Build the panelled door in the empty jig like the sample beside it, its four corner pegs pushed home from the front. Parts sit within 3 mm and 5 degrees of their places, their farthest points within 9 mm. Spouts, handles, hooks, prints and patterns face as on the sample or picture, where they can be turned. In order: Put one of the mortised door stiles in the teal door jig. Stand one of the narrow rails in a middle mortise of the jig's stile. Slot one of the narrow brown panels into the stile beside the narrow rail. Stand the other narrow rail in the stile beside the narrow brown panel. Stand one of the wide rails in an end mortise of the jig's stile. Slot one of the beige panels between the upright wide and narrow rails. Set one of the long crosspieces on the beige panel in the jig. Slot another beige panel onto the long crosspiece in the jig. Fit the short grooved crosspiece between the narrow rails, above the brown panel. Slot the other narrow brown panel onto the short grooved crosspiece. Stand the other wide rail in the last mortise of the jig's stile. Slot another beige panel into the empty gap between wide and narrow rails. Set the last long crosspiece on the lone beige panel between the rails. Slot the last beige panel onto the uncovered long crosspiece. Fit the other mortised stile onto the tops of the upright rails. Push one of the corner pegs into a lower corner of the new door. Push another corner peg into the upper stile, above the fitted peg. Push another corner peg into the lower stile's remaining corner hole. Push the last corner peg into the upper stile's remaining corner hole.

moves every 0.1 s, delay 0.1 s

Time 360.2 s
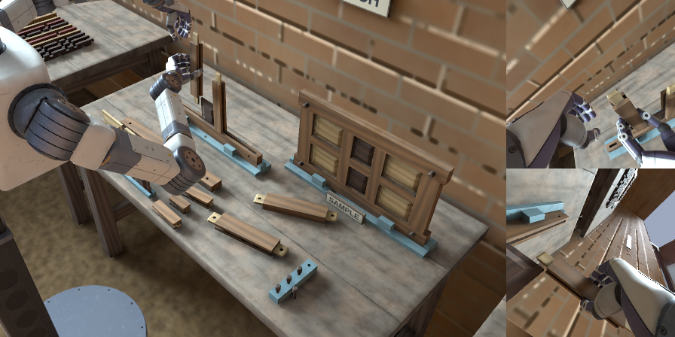C541 R448716609570514570428513569028t514525624i521569625m504567625r488565622l473566609e452712480 L436693623500600500429500430020t515471624i521436625m504436625r488435621l472433609e335656608

R502500499
hold
hold
hold
R500502499500501499500t501518495i501491498m500496499r500495498
R500503499
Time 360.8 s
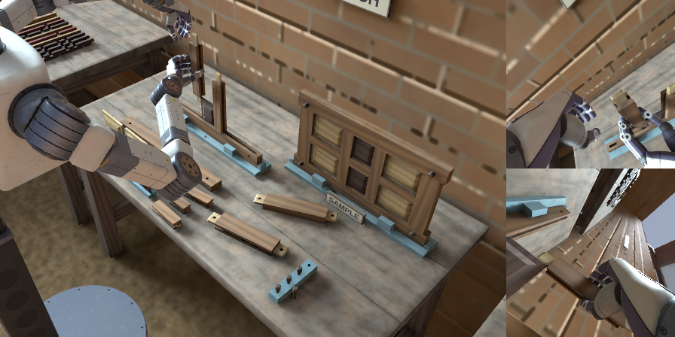C541 R449716609570508571429513569028t514525624i521569625m504567625r488565622l473566609e450714479 L436693623500600500429500430020t515471624i521436625m504436625r488435621l472433609e335656608

R499505499
R500506500
R500506500
R500505500
hold
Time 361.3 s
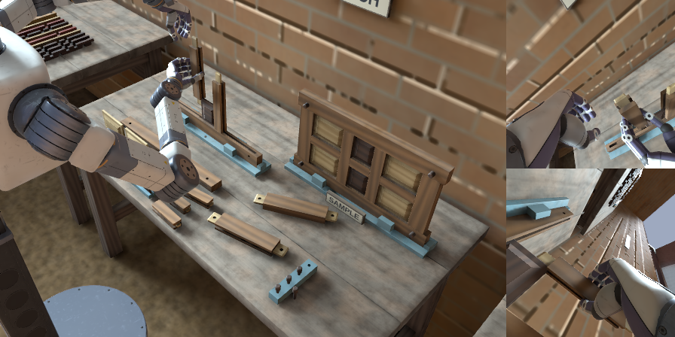C541 R449719609571507570430513570028t515525624i522569625m504567625r488565622l473566609e448716478 L436693623500600500429500430020t515471624i521436625m504436625r488435621l472433609e335656608

hold
hold
R500503500
R500506500
R500512499
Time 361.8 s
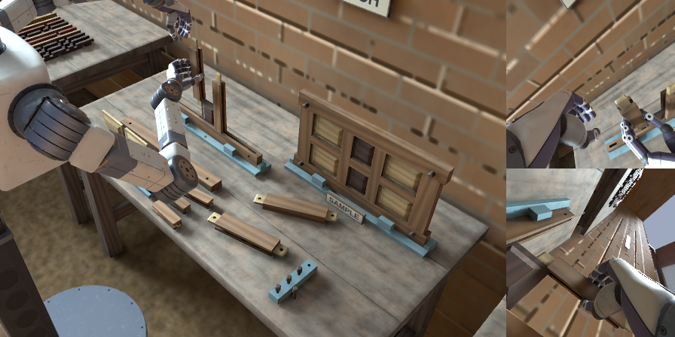C541 R449720609571507570430513570028t515525624i522569625m504567625r488565622l473566609e447716478 L436693623500600500429500430020t515471624i521436625m504436625r488435621l472433609e335656608

R500516499
R500519499
R500520500
R499515500
R500510499
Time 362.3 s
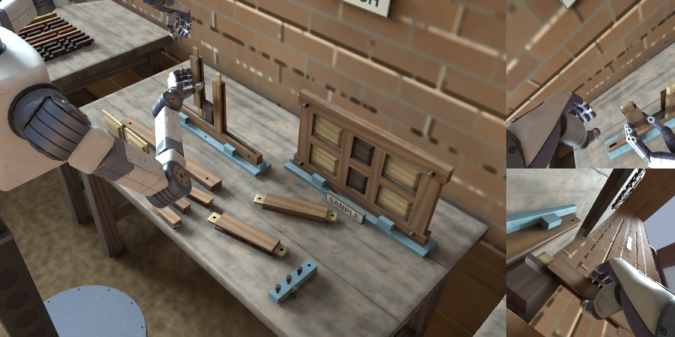C541 R449728608571507570430513570028t515525624i522569625m504567625r488565622l473566609e443720477 L436693623500600500429500430020t515471624i521436625m504436625r488435621l472433609e335656608

R500504499
R500502500
hold
hold
hold
R499500500500500501500
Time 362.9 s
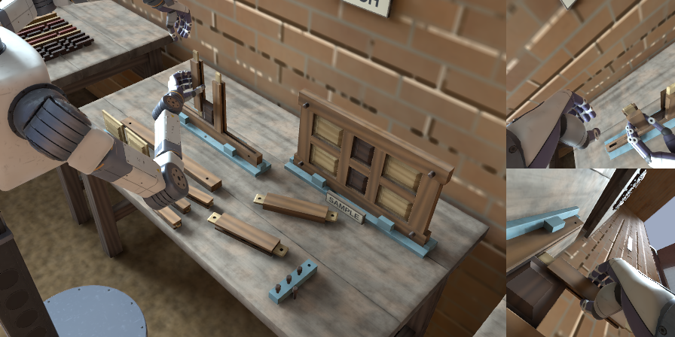C541 R449730608571507570430513570028t515525624i522569625m504567625r488565622l473566609e441721477 L436693623500600500429500430020t515471624i521436625m504436625r488435621l472433609e335656608

R499501501499499501500
R499504501
R500506500
R500507500
R500504500
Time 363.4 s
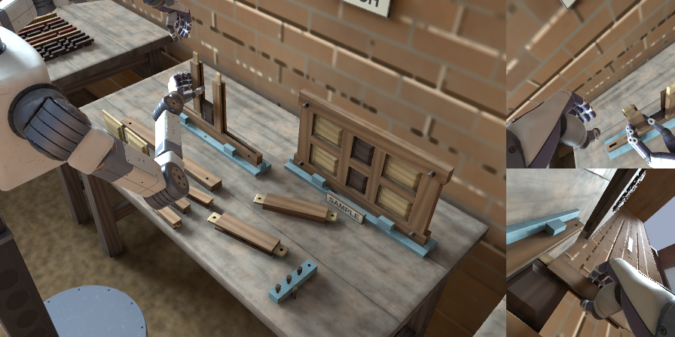C541 R448732608570508571429513569028t515525624i522569625m504567625r488565622l473566609e442721477 L436693623500600500429500430020t515471624i521436625m504436625r488435621l472433609e335656608

R500504500
hold
hold
hold
hold
L504501496
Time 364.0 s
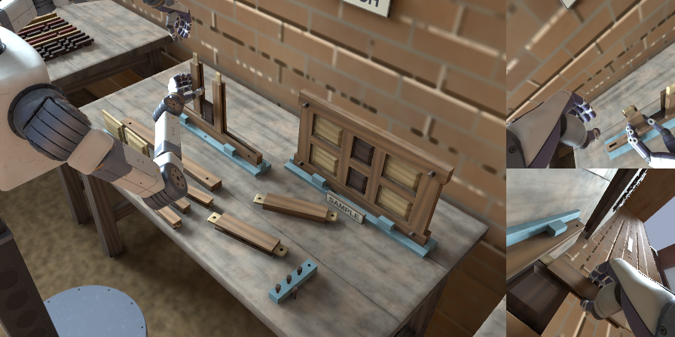C541 R448733609570508571429513569028t515525624i522569625m504567625r487565622l473566609e441721477 L436693623500600500429500430020t515471624i521436625m504436625r488435621l472433609e335656608

L508502491
L517505482
L524507475
L528510471
L526512473e529503492
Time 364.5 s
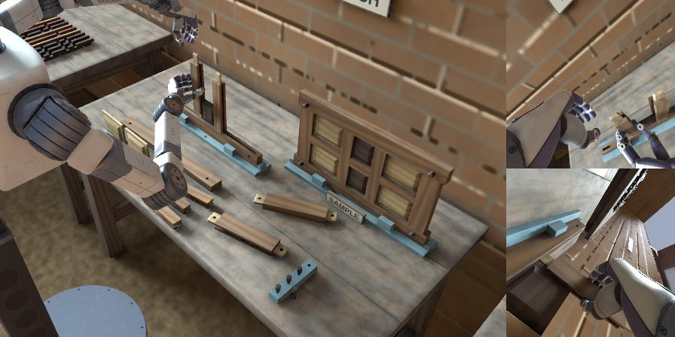C541 R448733609570508571429513569028t515525624i522569625m504567625r487565622l473566609e441721477 L443695615500600500429500430020t515471624i521436625m504436625r488435621l472433609e341656607

L518516482e520504494
L508519491t500495500i500503500m500505500r500505500l500505500e509505497
L501521498
L500519500500500500500t500495500i500503500m500505500r500505500l501505500
L500512500t500496500i500504500m500505500r500505500l501506500
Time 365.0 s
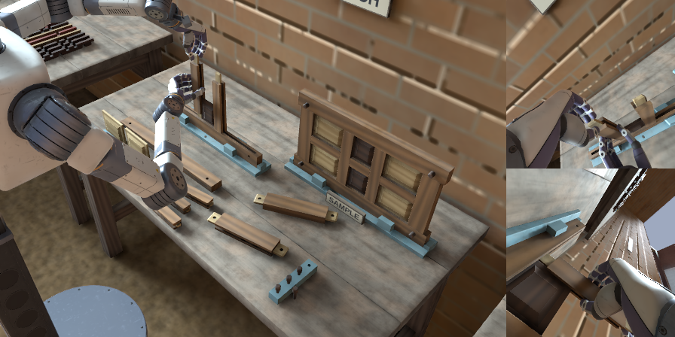C541 R448733609570508571429513569028t515525624i522569625m504567625r487565622l473566609e441721477 L449703609500600500429500430012t515467624i521438625m504440625r488440622l472438609e349659605

L500505500t500496500m500505500r500505500l500505500
Lt500496500i500504500m500505500r500505500l500505500
Lt500496500i500504500m500500499r500505500l500505500
Lt500500499i500504500m500499499r500504500
Lt500498499i499500500m500503499r500503500
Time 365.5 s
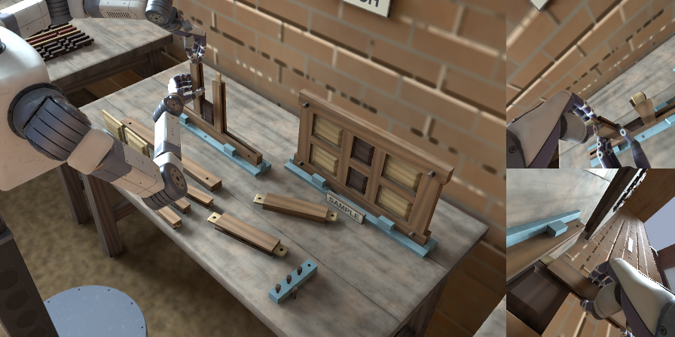C541 R448733608570508571429513569028t515525624i522569625m504567625r487565622l473566609e441721477 L449705609500600500429500430005t515463625i521443625m504443626r487447622l472446609e349661605

Lt501486495i499506497m500507498
Lt503474490i499512495m501509497
Lt504467484i499516493m501511495
hold
Li500517492m500512494
hold
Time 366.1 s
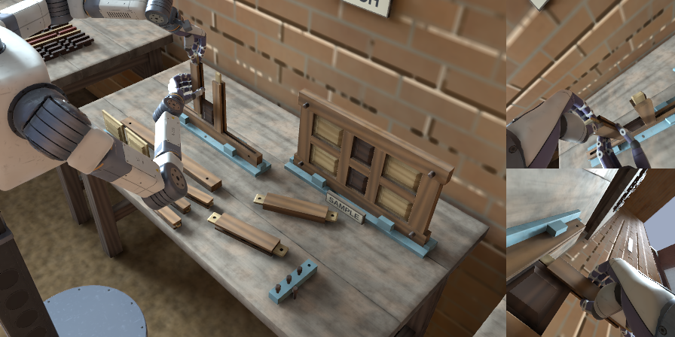C541 R448733609570508571429513569028t515525624i522569625m504567625r487565622l473566609e441721477 L449705609500600500429500430002t515460624i519443625m504443626r487449622l472447609e349661605

Lt504470485
Rt500509498i499495499m500498500r500498499
Rt499500500i500499500m500499500r500500501
Rt500498500i500502500m500502500r500502500l500502500
Rt500496500i501504500m500504500r500504500l500505500
Rt500490500i500510500m500510500r500512499l500513500
Ri500510500m500512500l500513500
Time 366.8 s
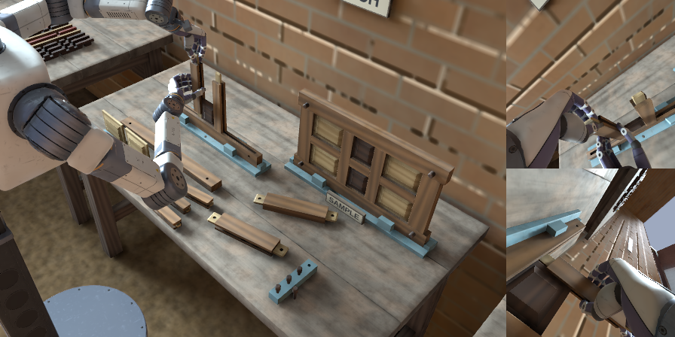C541 R448733609570508571429513569035t515521625i522572625m504570625r487569622l473570610e441721477 L449705609500600500429500430001t515460624i522444625m503444626r487449622l472447609e349661605

Rt500495500i499504500m500507500r500509500 L501501500
Rm500502500 L501504500
Rt500501500r500501500 L501508500
L501512500499499501500
L501515500
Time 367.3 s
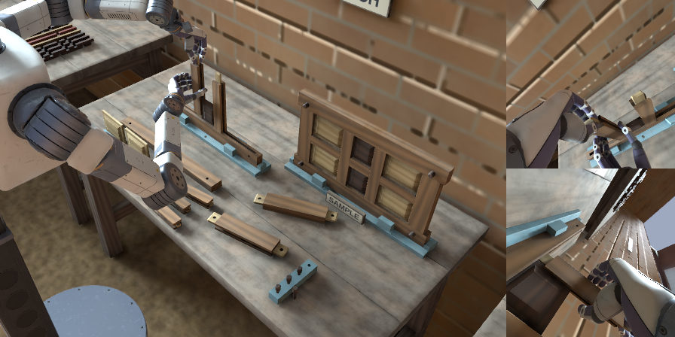C541 R448733608570508571429513569049t515515625i521579625m504579625r487579622l473581609e441721477 L450707609500600500429500430001t515460624i522444625m503444626r487449622l472447609e349661604

L501518500
L500519501500500501500
L500520501499500501500
L499520500
R501502501500500501500 L499522501499500502500t504469484i498516494m502510496
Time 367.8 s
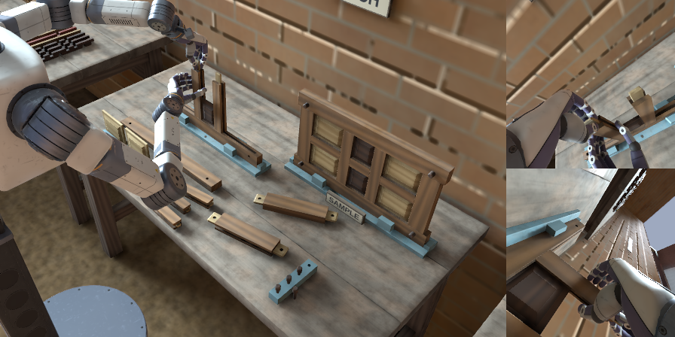C541 R448732608570508571429513569049t515515625i521578625m504579625r487579622l473581609e441721477 L450712609500600500429500429001t515460624i522444625m503444625r487449622l472447609e350664604

L499523501
hold
L499522501
R502502503 L499519501
L500514501499500502500
L501508501499500501500
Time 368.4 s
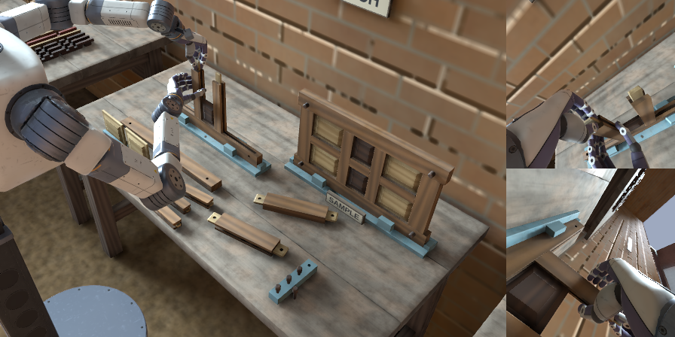C541 R448733608570508571429513569049t515515625i521578625m504579625r487579622l473581609e440721477 L450712609500600500429500429001t516460624i522443625m505444625r487449622l472447609e350665604

L501503501
L500500500500500500500
L500499500
hold
hold
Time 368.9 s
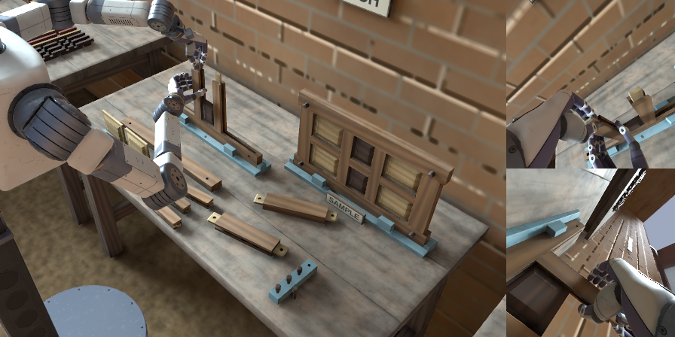C541 R448733609570509571429513569049t515515625i521578625m504579625r487579622l473581609e441721477 L450711609500600500429500429002t516460624i522443626m505443626r487449622l472447609e349664604

hold
L501502500
Li498517492m500512494e501498500
L500503500
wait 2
L499503500
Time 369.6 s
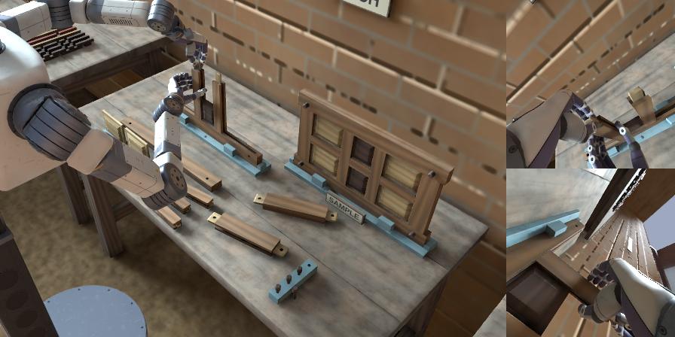C541 R448733608570508571429513569049t515515625i521578625m504579625r487579622l473581609e441721477 L450711609500600500429501430001t515460624i519443625m504443626r487449622l472447609e350664604

L498503500
L497503500
L497503500
hold
hold
hold
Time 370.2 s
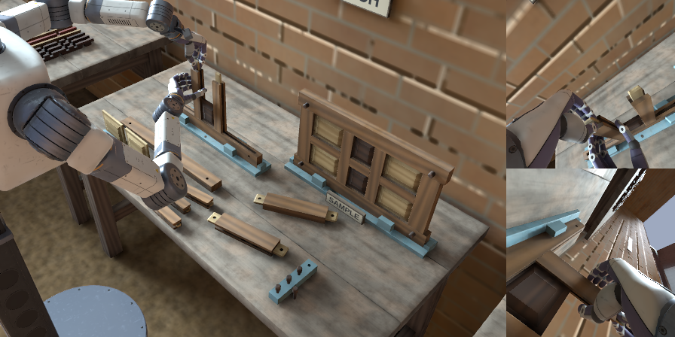C541 R448733608570508571429513569049t515515625i521578625m504579625r487579622l473581609e441721477 L449711609501600500429501430001t515460624i519443625m504443626r487449622l472447609e349664604

R497499497 Lt502484494i501509497m500506498
R493498493 Lt501500500i500501500m500501500
R486497486 Lt500502500i499498500m500498500r500498500l500498500
R482495481t500494500i500506500m500506500r500506500l500506500 Lt500503500i499496500m500496500r500495500l500495500
R485494473498501503500t500492500i500509500m500508500r500509500l500507500 Lt500507500i500493500m500493500r500486501l500489500
R494494468495502507500 Lt500508500i501492500m500493500r500489500
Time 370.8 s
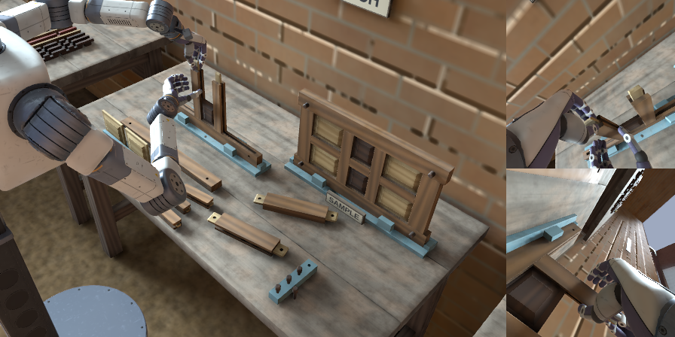C541 R444732604570509571429513569051t515514625i521580625m504580625r487580622l473583610e440723473 L449712609500600500429500430006t515463624i519441625m504442626r487447622l472445609e349664604

R508496464493503512500t500496500l500502500 Lt500505500i501492500m500494500l500493500
R519499463492504516500l500502500 Li502494500
R527503465493506517500 L501497500m500498500
R530504467494508518500 L500491500i501501500
R530507468495510518500 L500481500i500505500m500500501
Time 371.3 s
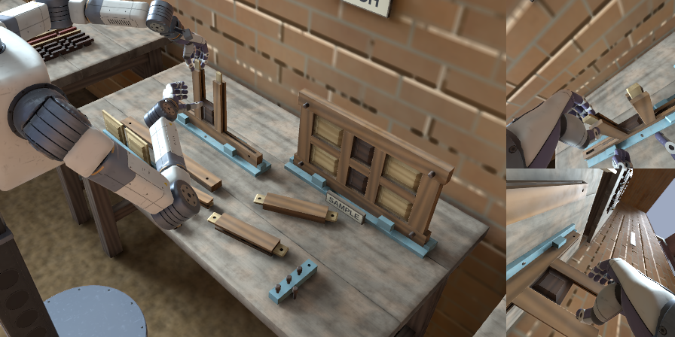C541 R448731587570530565431506572065t515506625i521587625m504587625r487588622l473588609e451721460 L449712609500600500429500429022t515470624i521431625m504435625r487436622l472435609e349664604

R531507469495510518500 L501473499i499499500m500499500r500499500l500499500
R531508469495510517500 L508472492t500494499i499501500m500502500
R533508470496510517500 L517475483t500501500i500502500e521484494
R533510470496510517500 L528483472
R534510470496510517500 L536488464
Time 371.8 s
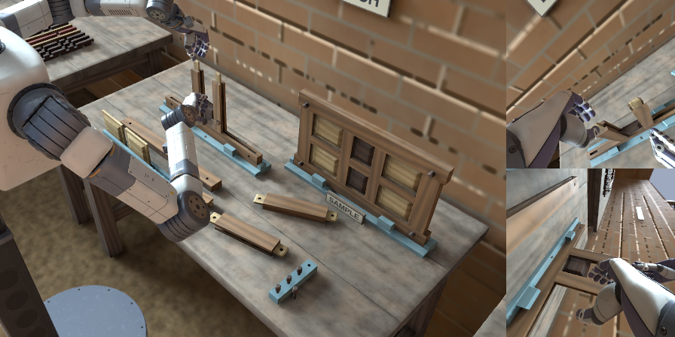C541 R463736571567555550444494582066t515506625i521587625m504587625r487588622l473588610e458717447 L452701606500600500429500430017t515467624i521434625m504435625r487435622l472434609e352659604

R534510469496511518500 L540492459
R533510470496511518500 L540492459
R533510470496511517500 L540492459e542492472
R534510471496511517500 L539492459
R534510471496511517500 L537493462
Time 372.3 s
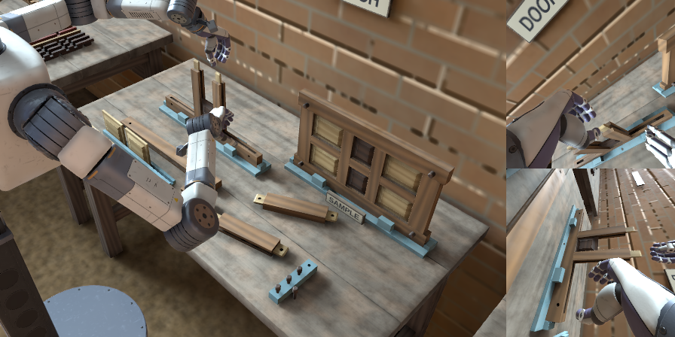C541 R479741556555576534462486591066t515506625i521587625m504587625r487588622l473588610e463712436 L471696588500600500429500430020t515470624i521436625m504436625r487435622l472434609e373656593

R535510471496511517500 L534494465
R534510471497511517500 L526495474
R534511470497511517500 L516497483
R534512470496510517500 L507498493
R535511471496510517500
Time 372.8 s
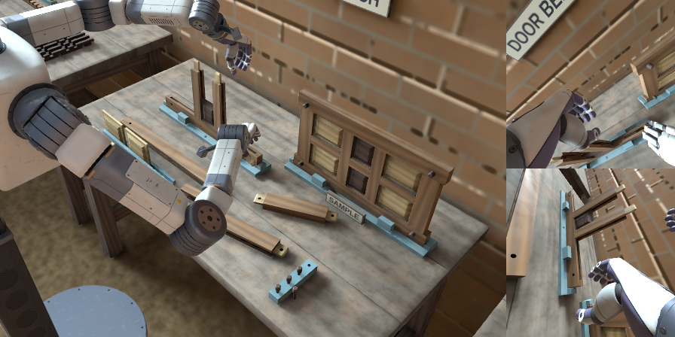C541 R495747541535591521484484597066t515506625i521587625m504587625r487588622l473588610e468704428 L485693573500600500429500429020t515470624i521436625m504436625r487435622l472434609e388653580

R535511471496511518500
R534511470496511518500
R535512469496511518500
R535512469496511517500
R535512470496511517500
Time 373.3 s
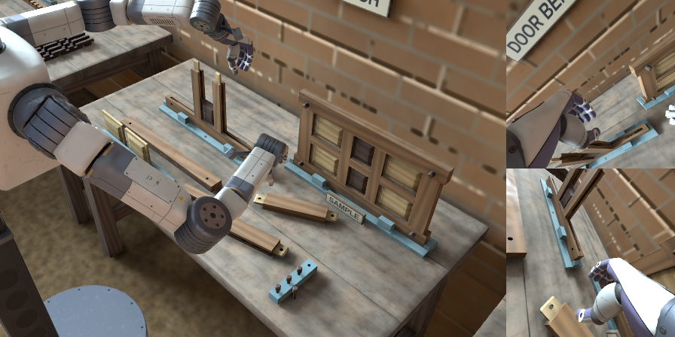C541 R511753526509599510506490599066t515506625i521587625m504587625r487588622l473588610e471699425 L486693572500600500429500429020t515470624i521436625m504436625r487435622l472434609e388653579

R533513471496510516500
R529515476497509514500
R522518481498507511500
R512516489499504506500
R504513496
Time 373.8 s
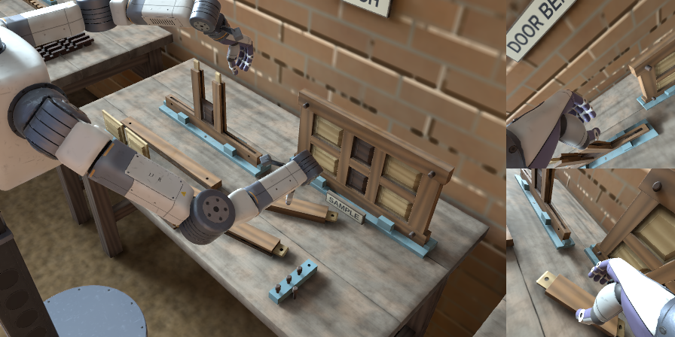C541 R525760513485599505523499597066t515506625i521587625m504587625r487588622l473588610e473698430 L486693572500600500429500429020t515470624i521436625m504436625r487435622l472434609e388653579

R500508500
hold
hold
hold
R500503499
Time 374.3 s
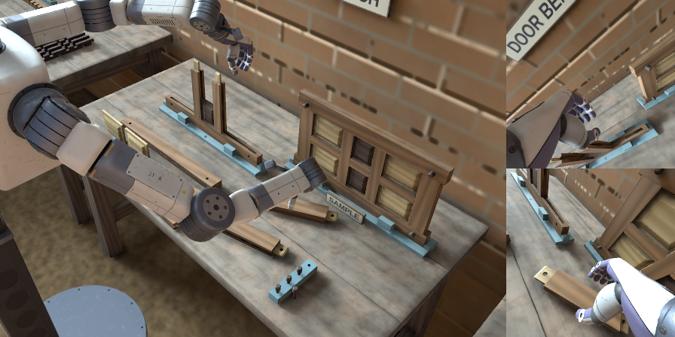C541 R526764512483598505524500597066t515506625i521587625m504587625r487588622l473588610e473699432 L486693572500600500429500429020t515470624i521436625m504436625r487435622l472434609e388653579

R500506499
R500511500
R500515500
R500518500
R500518500
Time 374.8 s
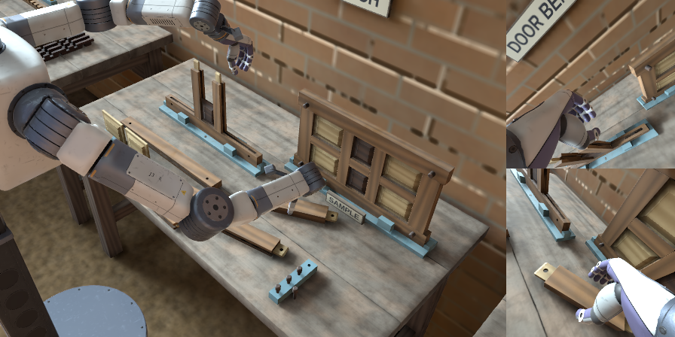C541 R526768512483598504524500597066t515506625i521587625m504587625r487588622l473588610e472701434 L486693572500600500429500429020t515470624i521436625m504436625r487435622l472434609e388653579

R500514500
R500509500
R500504500
hold
hold
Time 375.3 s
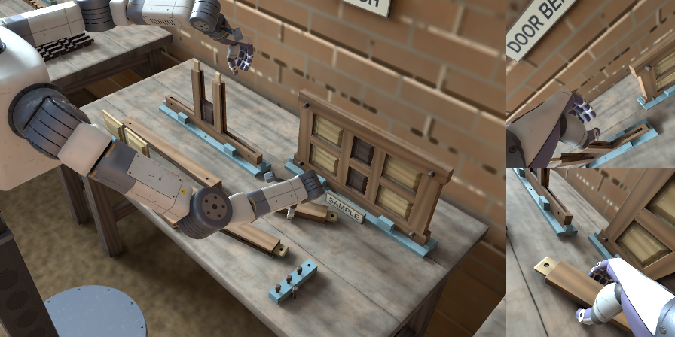C541 R526773512483598505524500597066t515506625i521587625m504587625r487588622l473588610e471703437 L486693572500600500429500430020t515470624i521436625m504436625r487435622l472434609e388653579

Rt500504500i500495500m500495500r500495500l499498500
Rl499498500
Rt500504500i500495500m500495500r500495500l499499499
Rt500504500i500495500m500495500r500495500l499502499
Ri500495500m500495500r500495500l499503498
Rt500504500i500495500m500495500r500495500l499506498
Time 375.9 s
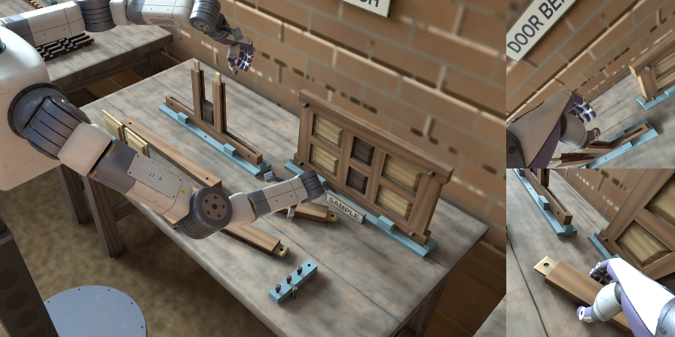C541 R526773512483598505524500597053t515512625i521580625m504580625r487580622l473582611e471703437 L486693572500600500429500429020t515470624i521436625m504436625r487435622l472434609e388653579

Rt500504500i500495500m500495500r500495500l499508498
Rt500504500i500495500m500496500r500495500
Rt500500499i500499500m499500500r500494500
Rt501508499i500497500m500499500
Rt501516498i500494499m500498499r500498500
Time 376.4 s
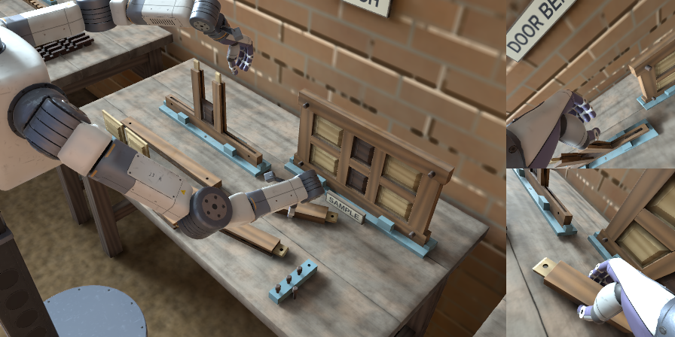C541 R526773512483598505524500597048t515513624i521575625m504576625r487573622l472590609e471703437 L486693572500600500429500429020t515470624i521436625m504436625r487435622l472434609e388653579

Rt501521497i500491499m500496499r500498499
Rt500519497i500491498m500496499r500497499
Rt500520497i500489498m500494499
hold
hold
hold
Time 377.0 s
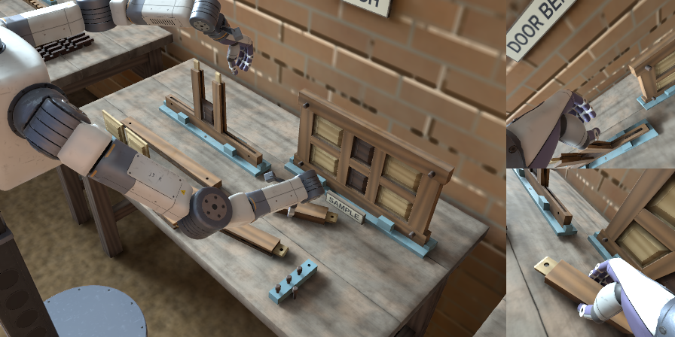C541 R526773512483598505524500597044t516516625i521575625m504575625r487574622l472590609e471703437 L486693572500600500429500429020t515470624i521436625m504436625r487435622l472434609e388653579

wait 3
R500496500
R500490500
R500479501
R499471502500499499500
R495469504502497496500t499519496r501497499
R492474507503494493500
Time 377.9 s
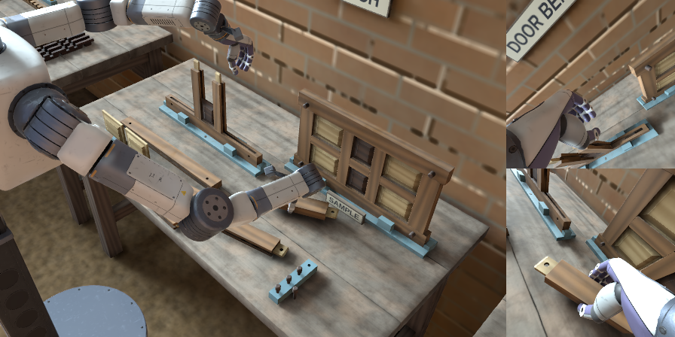C541 R526767512484599504524500597044t516516625i521575625m504575625r487574622l472590609e472701434 L486693572500600500429500430020t515470624i521436625m504436625r487435622l472434609e388653579

R488479510505491490500
R486483513506488487500e498497484
R484487513506487486500
R484488514507487486500
R484488514507487486500
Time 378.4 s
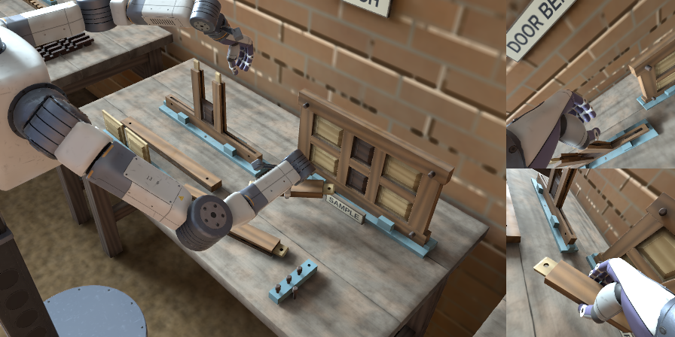C541 R521757517500599511508489599044t515516624i521575625m504575625r488574621l472590609e472699426 L486693572500600500429500430020t515470624i521436625m504436625r487435622l472434609e388653579

R484488514507487485500
R484488514507487485500
R484488514507487485500
R484488514506487485500
R484488514506488484500
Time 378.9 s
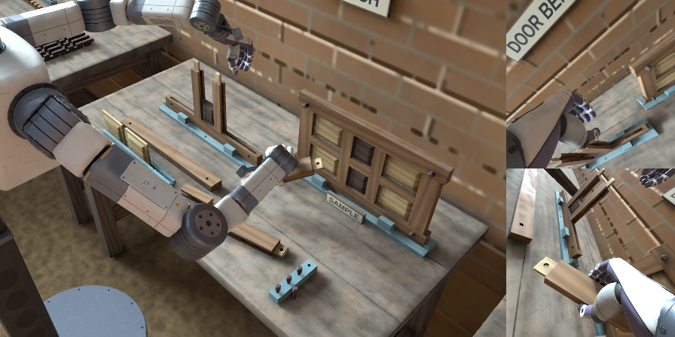C541 R514751525520595525482478596044t515516624i521575625m504575625r488574621l472590609e469700421 L486693572500600500429500430020t515470624i521436625m504436625r487435622l472434609e388653579

R484488515506488484500
R484488515506489484500
R484488515506490483500
R484487516506491483500
R484487516506491483500
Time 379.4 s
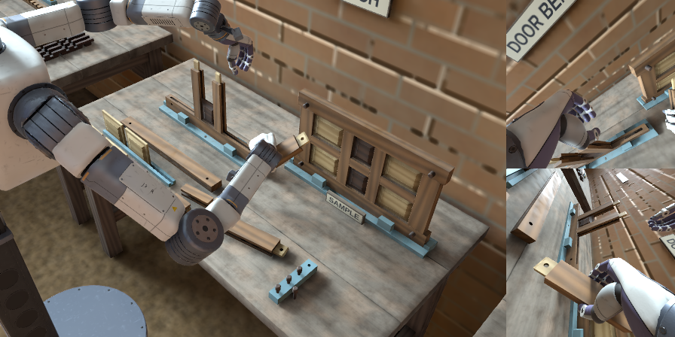C541 R507745532539583540458478588044t515516624i521575625m504575625r488574621l472590609e467702419 L486693572500600500429500429020t515470624i521436625m504436625r487435622l472434609e388653579

R483487517506491483500
R483487517506492482500
R484486518506494481500
R484487518506495481500
R483487518506495481500
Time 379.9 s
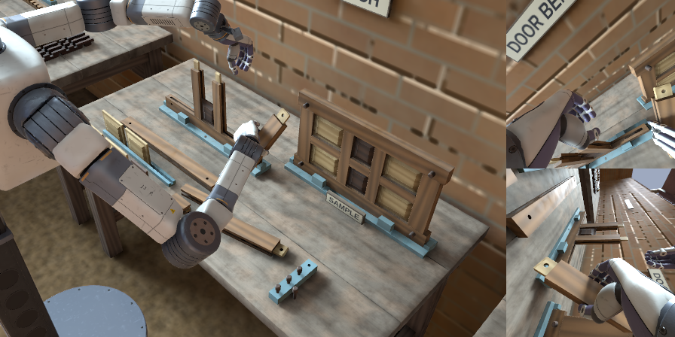C541 R500738541555564554441484579044t515516624i521575625m504575625r488574621l472590609e465705420 L486693572500600500429500429020t515470624i521436625m504436625r487435622l472434609e388653579

R483486518506495480500
R484486519506496480500
R486487519506496481500
R487489519506496482500
R490491520506496483500
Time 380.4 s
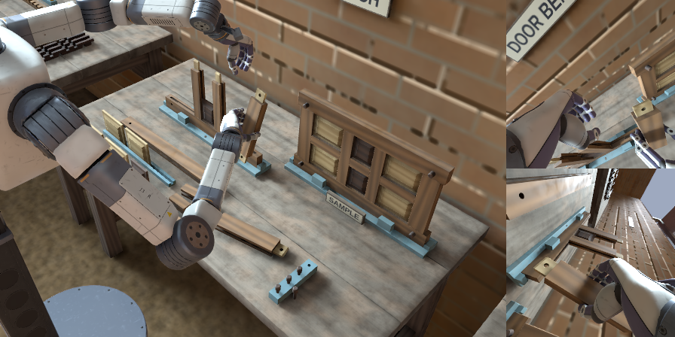C541 R493730551567538564432498573044t515516624i521575625m504575625r488574621l472590609e461711423 L486693572500600500429500429020t515470624i521436625m504436625r487435622l472434609e388653579

R494495520505497485500
R503501520503498489500
R509508519502499494500
R512509515
R509508510500500499500
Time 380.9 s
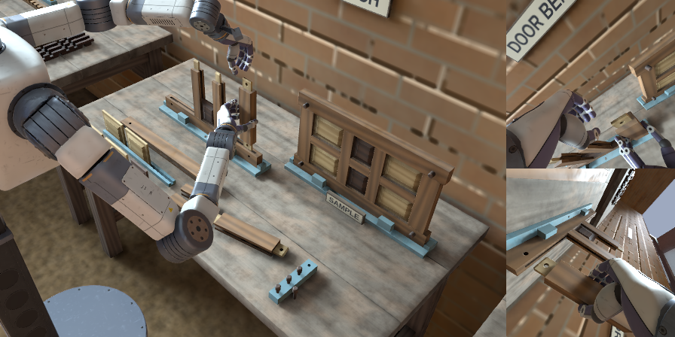C541 R491728561570517569429508570044t515516624i521575625m504575625r488574621l472590609e461713431 L486693572500600500429500429020t515470624i521436625m504436625r487435622l472434609e388653579

R505504504
Ri499490498r500498500
hold
R500499500
hold
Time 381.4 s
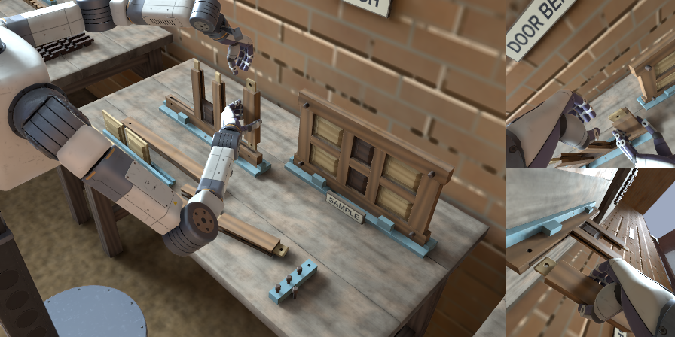C541 R494731563570517569429508570044t515516624i521575625m504575625r488574622l472590609e463711433 L486693572500600500429500430020t515470624i521436625m504436625r487435622l472434609e388653579

R500501500500499501500
R500504500500499502500
R501506499500499502500
R501509499
R501508500
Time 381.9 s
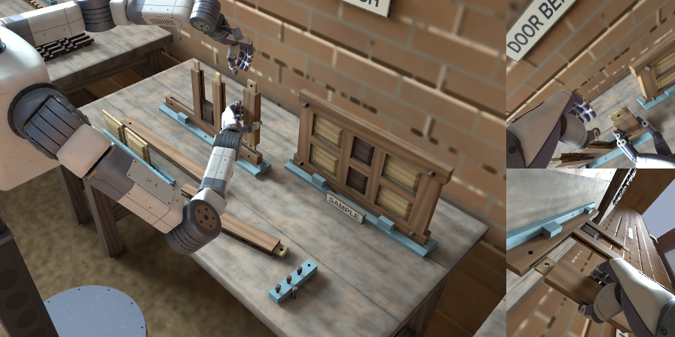C541 R494732563569518570428507569044t515516624i521575625m504575625r488574622l472590609e465709433 L486693572500600500429500429020t515470624i521436625m504436625r487435622l472434609e388653579

R500508500
R499505500 L500500500
hold
hold
hold
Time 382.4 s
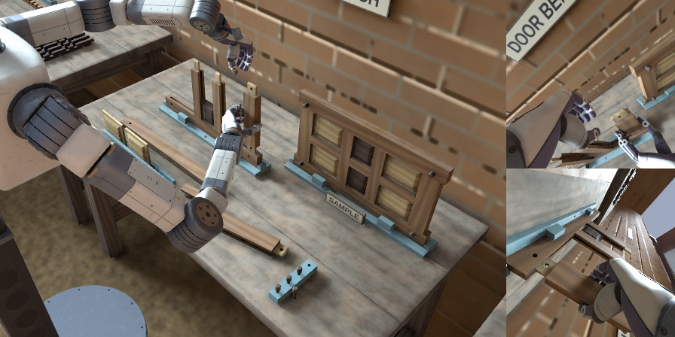C541 R494734563569518570428507569044t514516624i520575625m504575625r487574622l472590609e466709434 L486693572500600500429500429020t515470624i521436625m504436625r487435622l472434609e388653579

Re500501500 L505502495e503492496
R500503500 L510504490e507488490
L519506481e516491478
L524510476
L520516479
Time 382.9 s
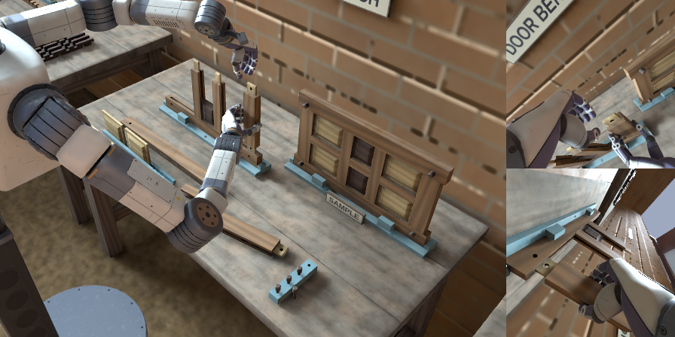C541 R494734563569518570428507569044t514516624i520575625m504575625r487574622l472590609e466709434 L491694568500600500429500430020t515470624i521436625m504436625r487435622l472434609e391650575

L512521489t500496500i500504500m500505500r500505500l500505500
L504522497
Rt502519497m501493498r500497499 L501521500i500504500m500506500r500505500l500506500
L500514500t500497500i500504500m500506499r500505500l500506500
Lt500497500i500504500m500506499r500505500l500506500
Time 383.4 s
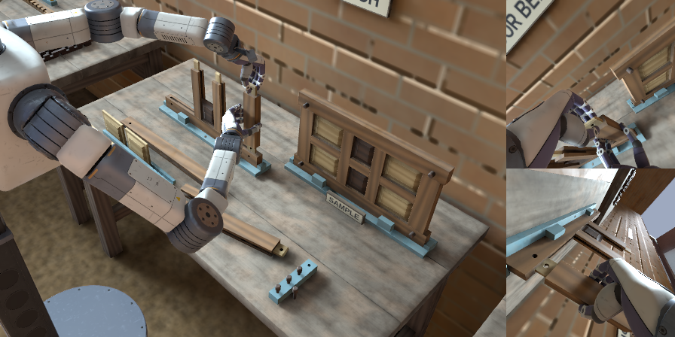C541 R494734563569518570428507569044t514516624i520575625m504575625r487574622l472590609e466709434 L495704563500600500429500429011t515467624i521440625m504442626r487441622l472440609e396655568

R501502499 Lt500497500i500504500m500500499r500506500l501506500
Lt499497500i500505500m500498500r500506500
Lt499501500i500505500
Lt500495499i499503499m500502500r500501500
Lt502482493i499509496m500506498
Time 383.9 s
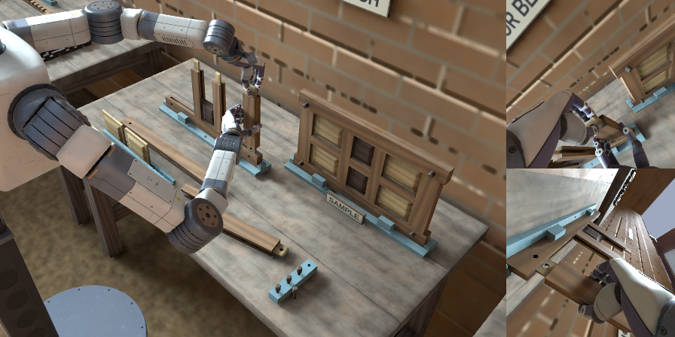C541 R494735563569518570428507569044t515516624i520574625m504575625r487574621l472590609e466709434 L495704563500600500429500430006t515465624i521445626m504442625r487449622l473447609e396656568

Lt504470486i499515492m501509496
Lt504470485i499517492
Li498519492m501510496r500501500l500501500
hold
Li499519491
